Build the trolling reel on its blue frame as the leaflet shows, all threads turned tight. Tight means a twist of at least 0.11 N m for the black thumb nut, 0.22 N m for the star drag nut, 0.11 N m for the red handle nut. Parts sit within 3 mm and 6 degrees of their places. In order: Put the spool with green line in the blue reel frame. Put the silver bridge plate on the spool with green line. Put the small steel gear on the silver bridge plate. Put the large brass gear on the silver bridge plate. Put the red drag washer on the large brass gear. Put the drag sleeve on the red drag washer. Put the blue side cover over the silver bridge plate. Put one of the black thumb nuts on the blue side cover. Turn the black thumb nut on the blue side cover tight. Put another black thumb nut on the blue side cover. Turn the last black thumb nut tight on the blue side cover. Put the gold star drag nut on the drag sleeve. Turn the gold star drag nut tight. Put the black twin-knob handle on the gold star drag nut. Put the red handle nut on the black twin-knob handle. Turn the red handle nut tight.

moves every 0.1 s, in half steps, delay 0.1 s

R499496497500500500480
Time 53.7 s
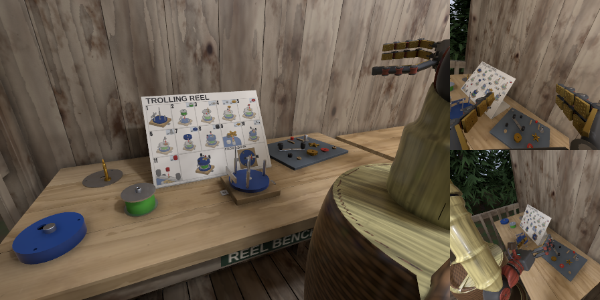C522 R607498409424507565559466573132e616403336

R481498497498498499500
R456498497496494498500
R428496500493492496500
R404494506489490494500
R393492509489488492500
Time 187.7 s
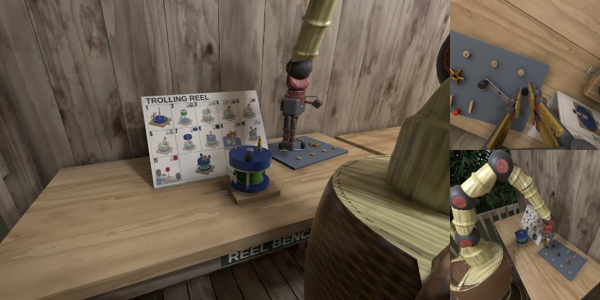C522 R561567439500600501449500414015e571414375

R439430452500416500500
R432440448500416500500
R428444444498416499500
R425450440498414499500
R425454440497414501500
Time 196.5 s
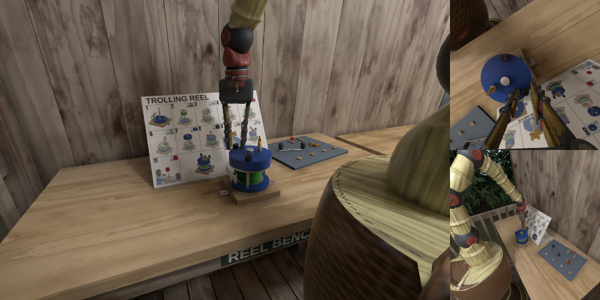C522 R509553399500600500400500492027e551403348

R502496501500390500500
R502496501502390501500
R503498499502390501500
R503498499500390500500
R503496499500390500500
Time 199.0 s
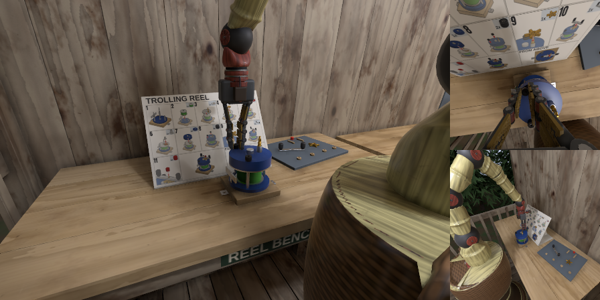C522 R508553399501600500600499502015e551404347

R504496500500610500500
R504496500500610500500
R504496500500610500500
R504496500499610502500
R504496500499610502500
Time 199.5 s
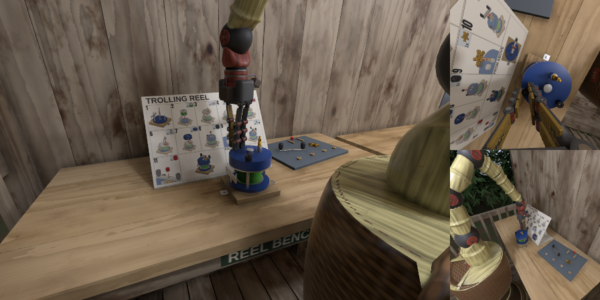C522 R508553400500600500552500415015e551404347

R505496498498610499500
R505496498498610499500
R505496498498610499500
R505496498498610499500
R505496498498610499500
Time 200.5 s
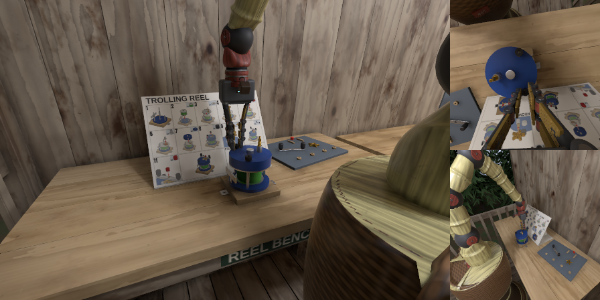C522 R509553400500600500400500496015e551404347

R504496497497610501500
R504496497498610499500
R502496496500610500500
R502496496500610500500
R502496496500610500500
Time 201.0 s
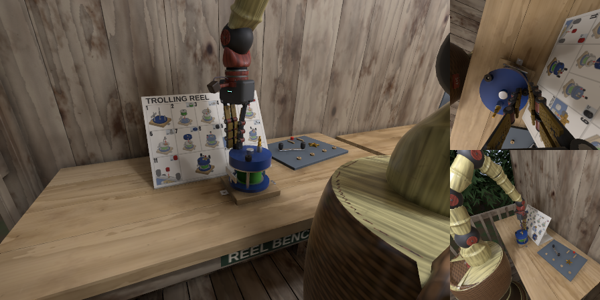C522 R509553399500600500446500584015e551404347

R502496496500610500500
R501496498497612501512
R501496498497612501500
R503496499500602500500
R503496499500562500500
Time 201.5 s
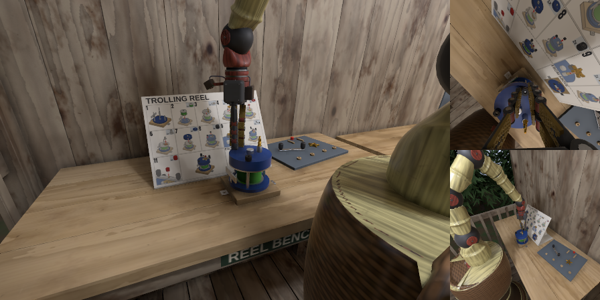C522 R508553399500600500546500589016e551404347

R503498499500522500500
hold
hold
R503496499
hold
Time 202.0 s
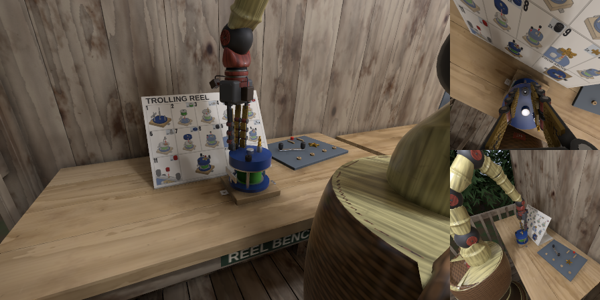C522 R508553399500600500561500579027e551404347

hold
hold
R503498499500454500500
R503498499500408500500
R503496499500392500500
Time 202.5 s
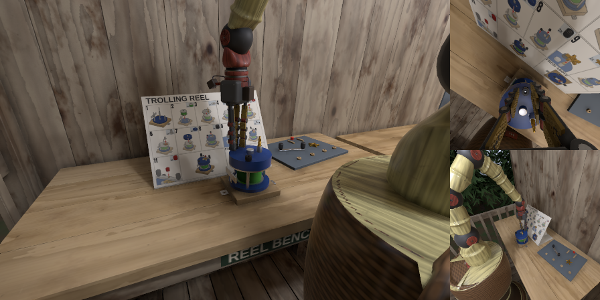C522 R508553399501600500532500595027e551404347

R503496499499390502500
R504496500499390502500
R504496500502390501500
R504496500502388501500
R503498499500388500500
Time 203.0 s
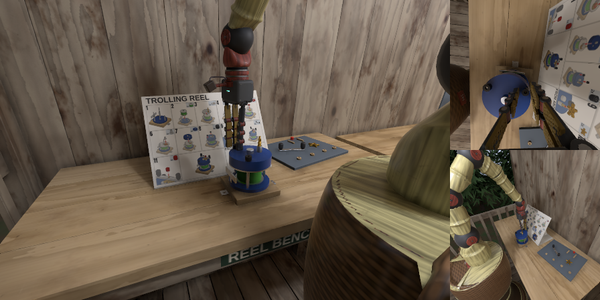C522 R509553399500600500434500575027e551404347

R503498499500390500500
R502498501500390500500
R504496502500390500500
R504496500500390500500
R503496499502390501500
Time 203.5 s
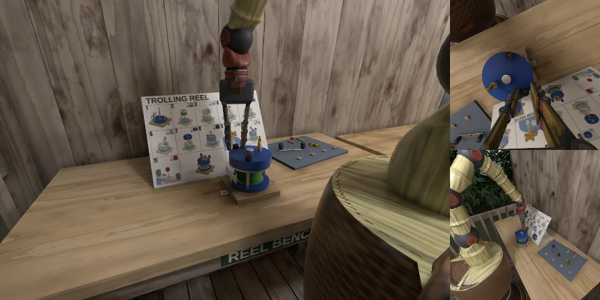C522 R509553400501600500402501480027e551404348

R503498499501390503500
R503498499500390500500
R502498501500390500500
R502496501500390500500
R503496499502390501500
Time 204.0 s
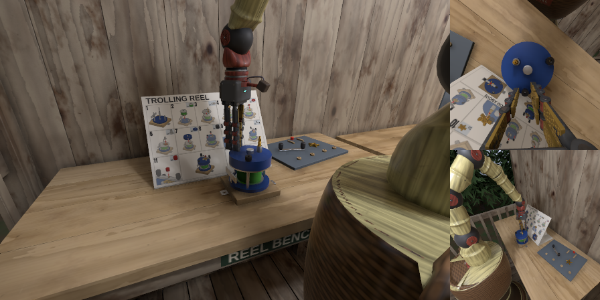C522 R509553400500600499468500405027e551404348

R503496499502390501500
R503498499500390500500
R503498499500390500500
R501498498500390500500
R501496498502390501500
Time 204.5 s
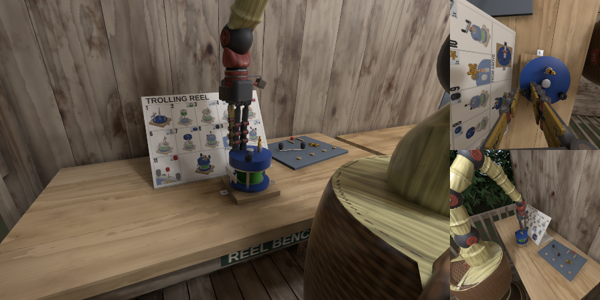C522 R508553400501600500565499424027e551404348

R503496499501390503500
R504496497499390502500
R504498497500390500480
R503498499502390501500
R503498499502398501500
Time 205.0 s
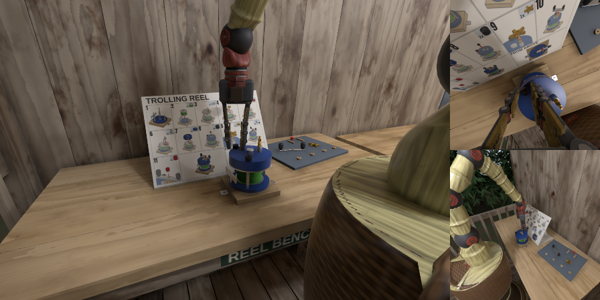C522 R508553399500600500598500519027e551404347

R504496500500436500500
hold
hold
R503498499500500500500
hold
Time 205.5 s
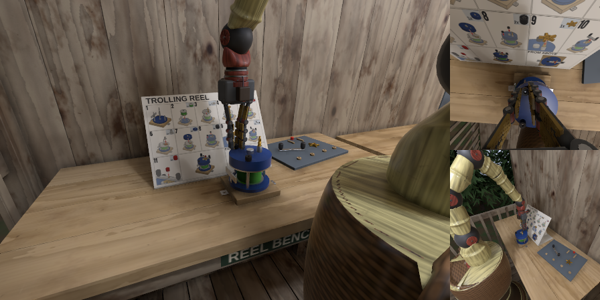C522 R508553399500600499589500545016e551404347

hold
R503498499500546500500
R503498499500592500500
R503498499500608500500
R504498500500610500500
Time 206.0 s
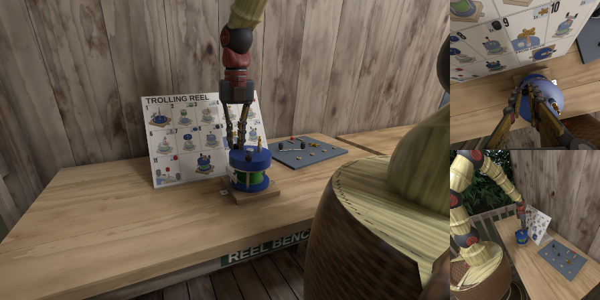C522 R508553399500600500600500493015e551404347

R504498500500610500500
R504498500498610499500
R504498500498610499500
R504498500498610499500
R505498498498610499500
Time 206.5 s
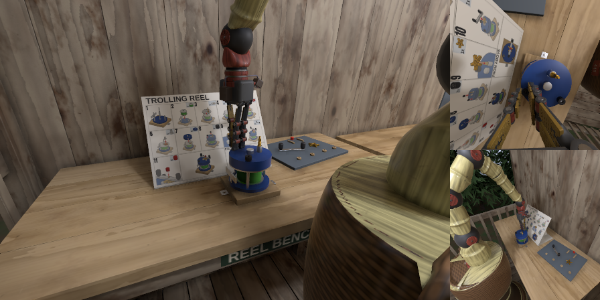C522 R508553400500600500544500410015e551404347

R505498498498610499500
R505498498498610499500
R505498498498610499500
R505498498498610499500
R505498498498610499500
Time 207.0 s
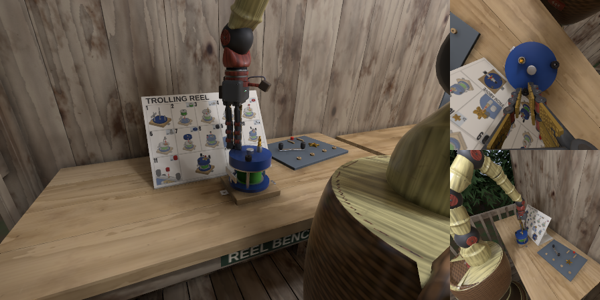C522 R508553400500600500445500417015e551404347

R504498497498610499500
R504498497498610499500
R504498497497612501500
R504498497499612502500
R504498497500610500500
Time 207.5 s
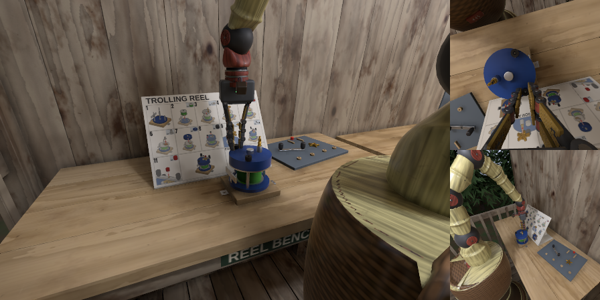C522 R509553400500600500400500507015e551404347

R504498497500610500500
R504498497498610499500
R502498496498610499500
R502498496500610500500
R502498496500610500500
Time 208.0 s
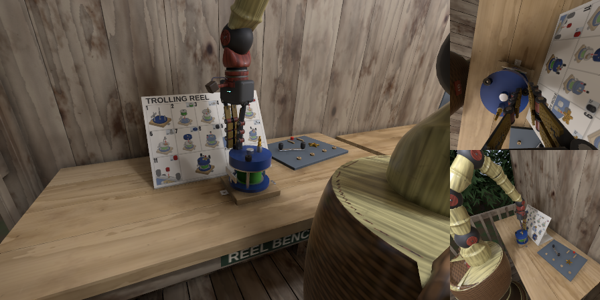C522 R509553399500600500455500589015e551404347

R501498498499610502500
R503498499499610502512
R503498499498610499500
R503498499498602499500
R503496499500564500500
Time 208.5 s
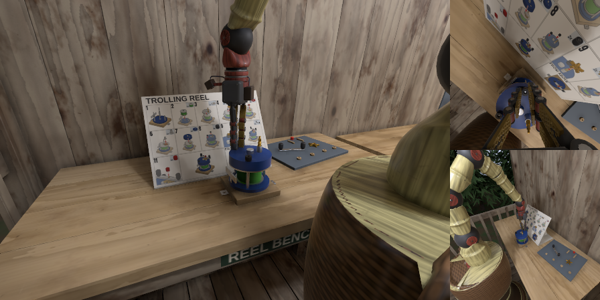C522 R508554399501600500553500585015e551404347

hold
R503496499499504502500
hold
hold
hold
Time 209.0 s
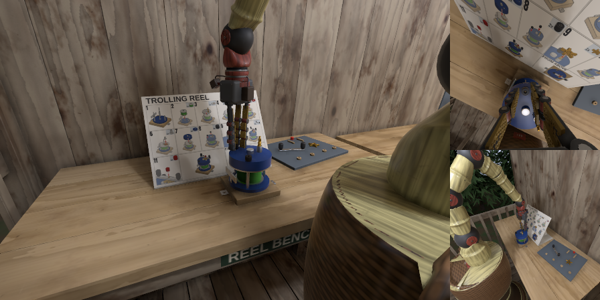C522 R509553399500600500561500579027e551404347

Re485496515
hold
hold
R503498499500456500500
R503498499500412500500
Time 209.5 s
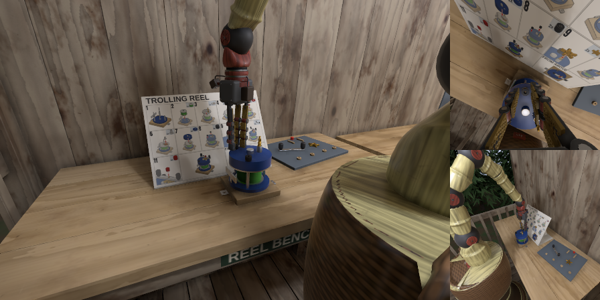C522 R508553399500600499550500586027e551403348

R504498497502396501500
R505498498502394501500
R504496500500394500500
R502496501500396500500
R502496501500396500500
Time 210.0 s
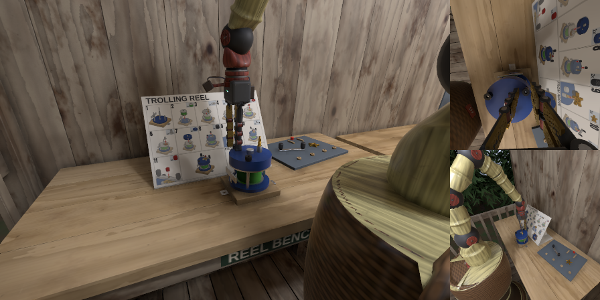C522 R509553399500600500455500589027e551403348

R504498500500394500500
R504498500499394502500
R503496499499396502500
R503496499502396501500
R503498499502394501500
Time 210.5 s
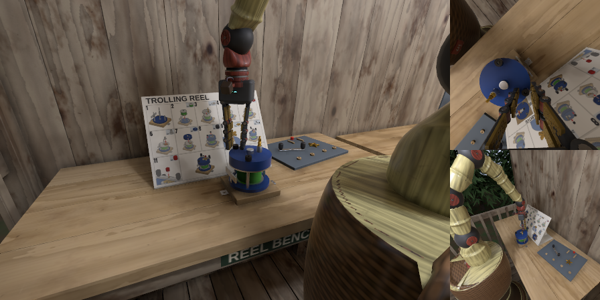C522 R509553399500600500401500511027e551403348

R503498499500394500500
R502496501500396500500
R504496502500396500500
R504498500502394501500
R503498499502394501500
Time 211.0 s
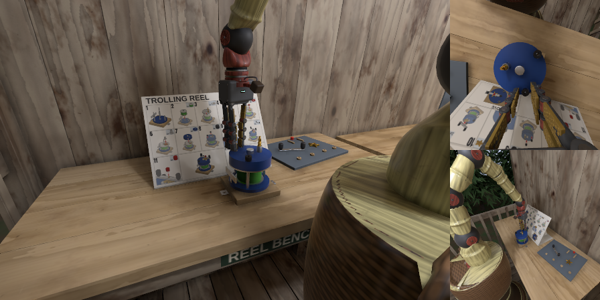C522 R509554400500600500437500422027e551403348

R501496498500396500480
R501496498500396500500
R502498501500402500500
R503498499500438500500
R503496499
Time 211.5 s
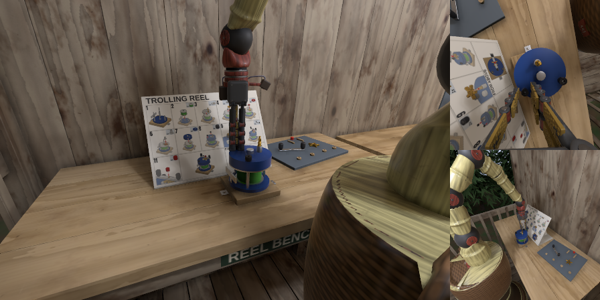C522 R508554400501600500517499402022e551404348

Re495494509
hold
hold
hold
R505496498500544500500
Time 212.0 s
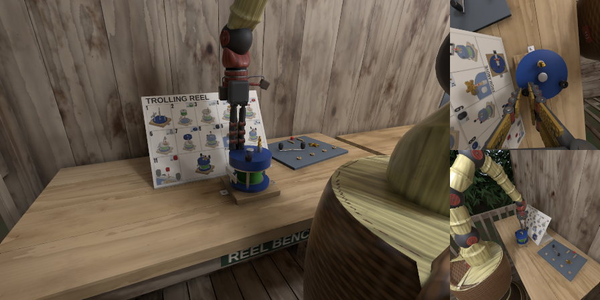C522 R508554400501600500518500402015e550403348

R505496498500586500500
R505496498499602502500
R505496498499606502500
R504496497498606499500
R504496497498606499500
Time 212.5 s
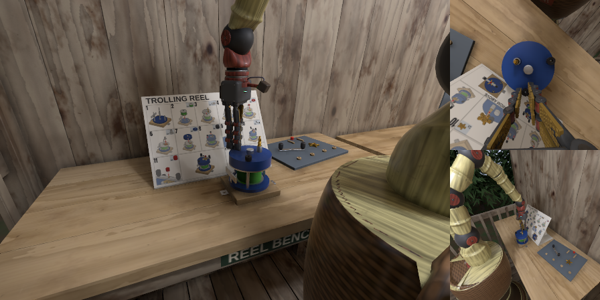C522 R509554400500600500434500425015e551403348

R504496497498606499500
R504496497498604499500
R504496497499604502500
R504496497500606500500
R504496497498606499500
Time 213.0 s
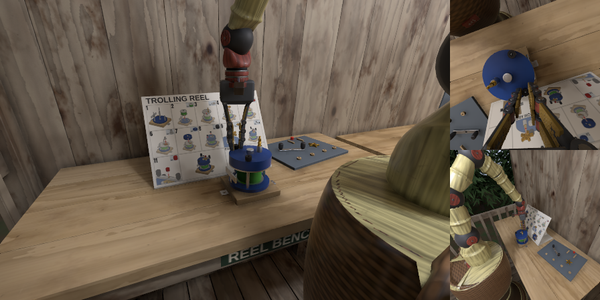C522 R509554400500600500401500513015e551403348

R504496497497604501500
R504496497499604502500
R504496497500606500500
R504496497500606500500
R503496499498606499500
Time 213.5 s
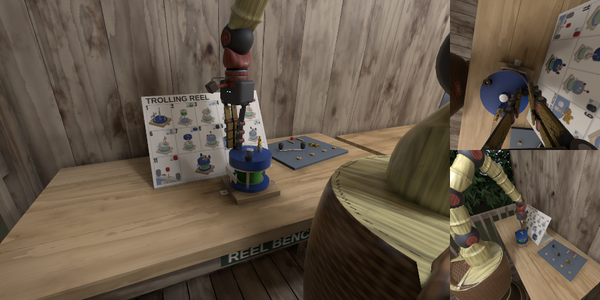C522 R508554399500600500455500589016e551403348

R504496497498606499500
R504496497500606500500
R504496497500608500500
R505496498498600499500
R508494498498564499500
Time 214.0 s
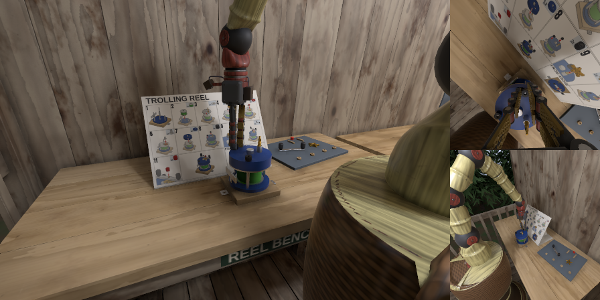C522 R508554400500600500548500588016e551403348

R510492494500524500500
R510490494
hold
hold
R508490493499500497510
hold
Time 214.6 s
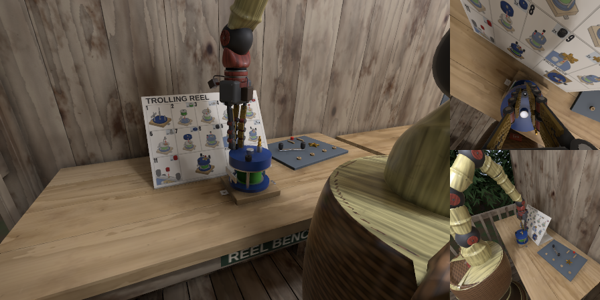C522 R508554400499600501557500582016e551403347

hold
hold
R510490494496500498500
hold
hold
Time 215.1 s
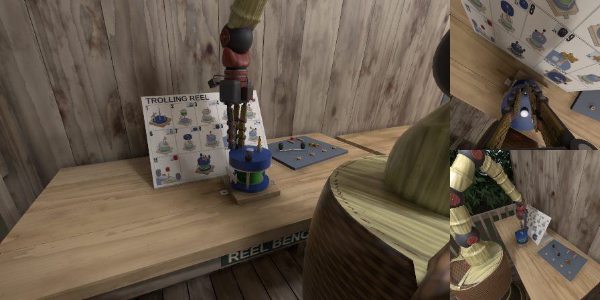C522 R509553399500600500557500582026e552402347

hold
R500486504500494500535
R504462505500484500500
R525444518500464500500
R552440539502440501500
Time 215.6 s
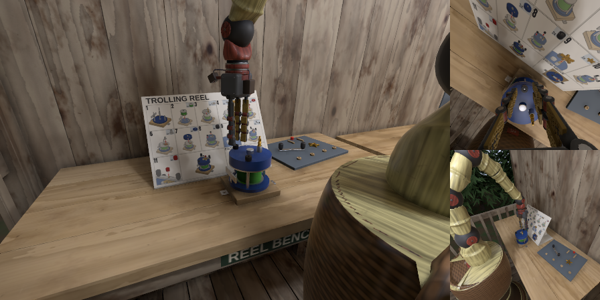C522 R510546401500600500544500590045e555400345

R572454556500426500500
R582472564501422498500
R583488569501422498500
R586498568501422498500
R587504566503422499500
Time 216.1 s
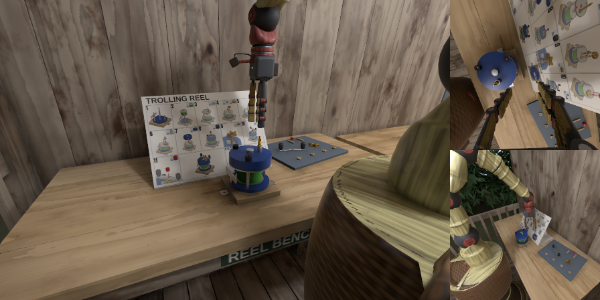C522 R532539418500600499474501597062e564399349

R587508566503422499500
R585514566503420499500
R584518567503420499500
R583520565502422496500
R583522565504422497500
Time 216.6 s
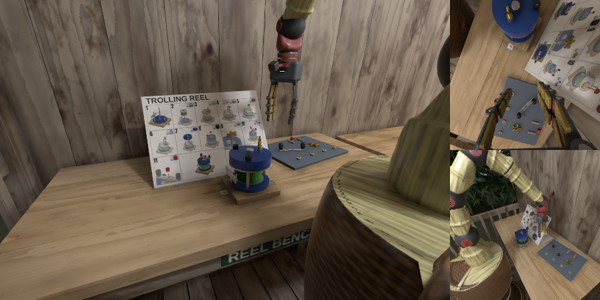C522 R555544436499600499415500553062e571403361

R582526564504422497500
R582528564503422499500
R580532563503422499500
R580534563504422497500
R578536562504422497500
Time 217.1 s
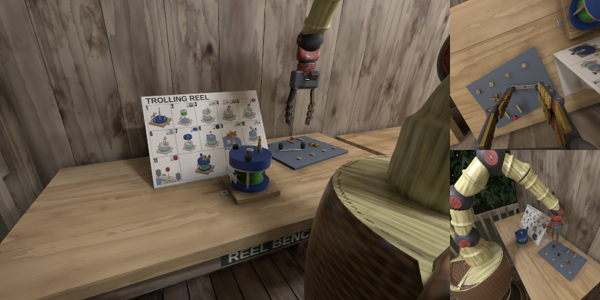C522 R577552453499600499402499481062e579412376

R576538561504422497500
R574542557504422497500
R568544554503426499500
R560544545503436499500
R546538533504448497500
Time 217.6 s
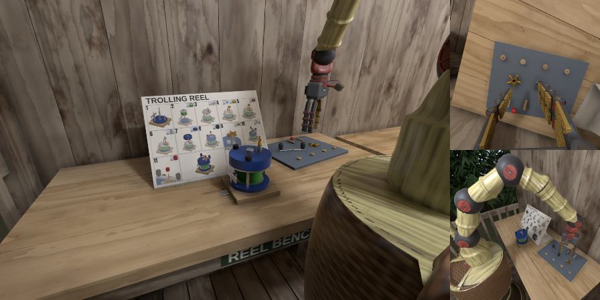C522 R597564469499600499437498423062e589425391

R527528521504464497500
R511518508503478499500
R504510502503488499500
R501504498
R501500498
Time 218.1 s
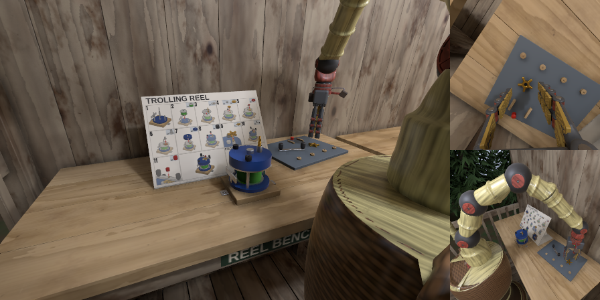C522 R601569472499600500454500411062e591429394

R499498497500500500500
hold
hold
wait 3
R496496495
hold
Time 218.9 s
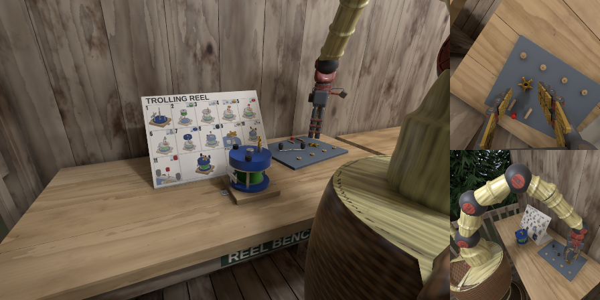C522 R600569472499600500454500411062e590430394

hold
hold
R502514496
R502532496
R501540494500498500500
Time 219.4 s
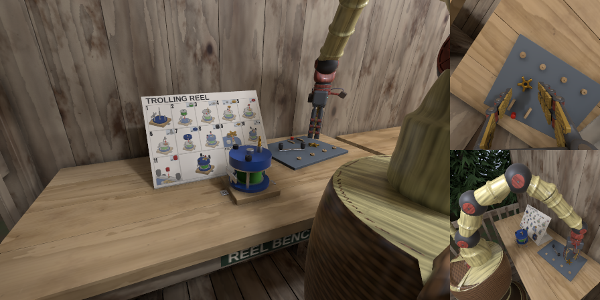C522 R600572472499600500454499411062e591432396

R499534497501498498471
R500526496
R500518496
hold
R499500497
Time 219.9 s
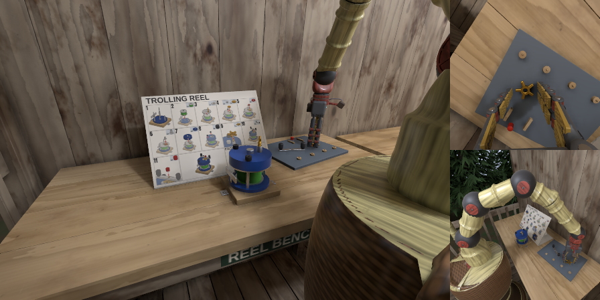C522 R600580471500600500455500411054e591436399

hold
hold
hold
hold
R497474496500494500500
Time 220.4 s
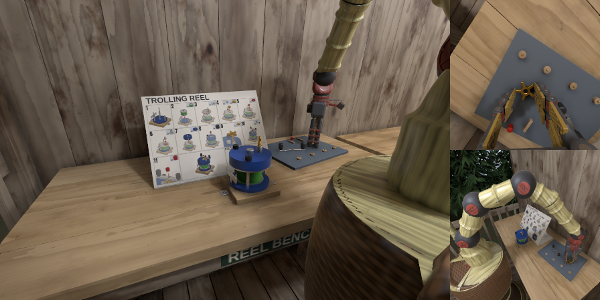C522 R600580472500600500455500411044e591436399

R493448492500484500500
R479422475502464501500
R463414455500446500500
R448420441500438500500
R438432433498438499500
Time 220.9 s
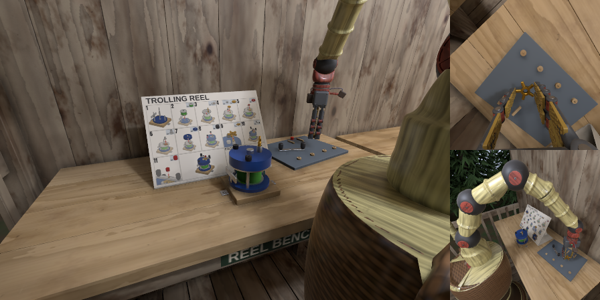C522 R594564465500600501485501401044e586421386

R434442429498438499500
R432446428497436501500
R430450422497436501500
R429454421497436501500
R427456420499436502500
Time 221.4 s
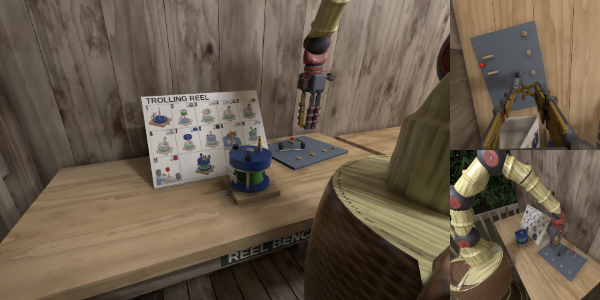C522 R576550446501600501543500410044e577407368

R427460420499436502500
R428462419497436501500
R426464418497436501500
R426468418497436501500
R426470418497436501500
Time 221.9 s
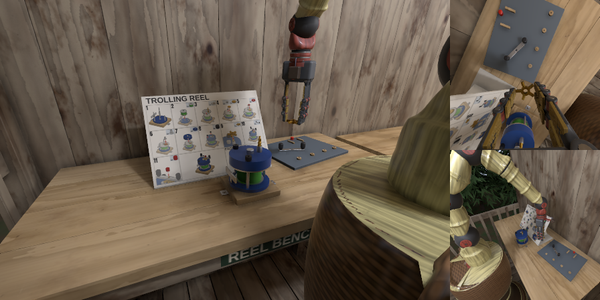C522 R556540425501600501587500450044e572398349

R425472419499436502500
R423476419499436502500
R424482417497438501500
R428488419496438503500
R437498431496444503500
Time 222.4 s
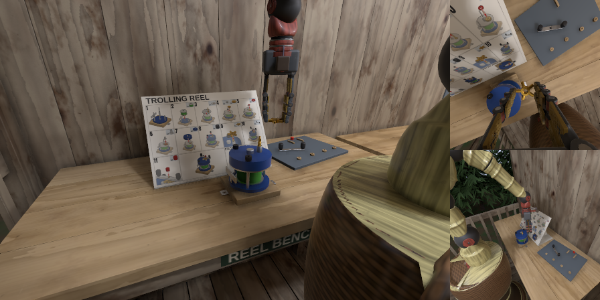C522 R535535404502600501600498507044e569394334

R450508444498454504500
R470518463498468504500
R485522481499480502500
R495514493499490502500
hold
